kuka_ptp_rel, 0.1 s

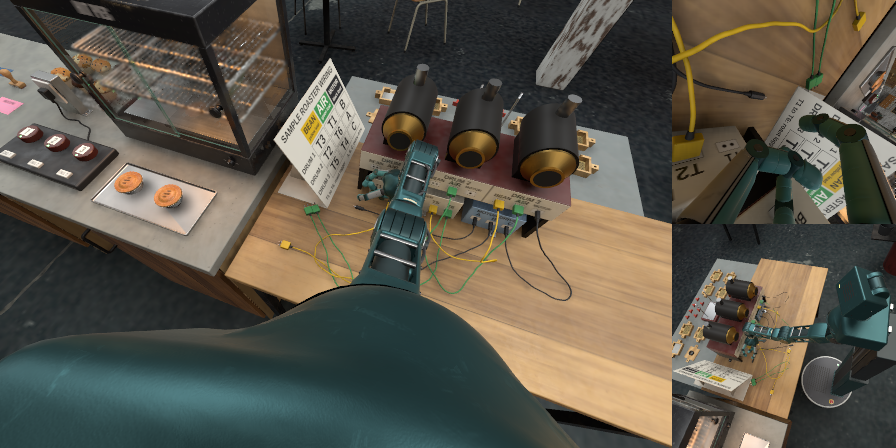R joints 2 46 41 6 -87 -89, 616 100 100, 4 72 -70, 4 69 72, 42, tips 0 29 106, 25 15 153, -25 15 153. Torso joints 797. Base. Head 19 60. Camera 93 22 815, 47 16 -87, 33 -94 0

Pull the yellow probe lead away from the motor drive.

PTP_REL {A1 0.00, A2 0.09, A3 -0.23, A4 0.00, A5 0.14, A6 -0.01}
GRIP(42.1)
